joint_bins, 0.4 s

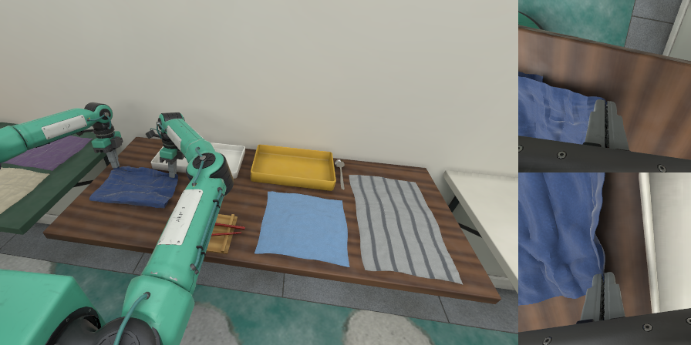R joints 96 7 -104 46 -67 89 -50, 746 -51 36, -15 9 -98, 99 -5 -16, 2. L joints 96 17 -104 43 -69 92 -68, 772 190 39, -16 -8 -98, 99 -6 -16, 2. Torso joints 472. Base. Camera -41 -431 698, 78 4 -62, 8 -100 4

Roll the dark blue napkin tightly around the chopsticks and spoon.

125 124 126 122 122 119 126 51 125 129 128 128 123 116 125 50 128 128 128 128
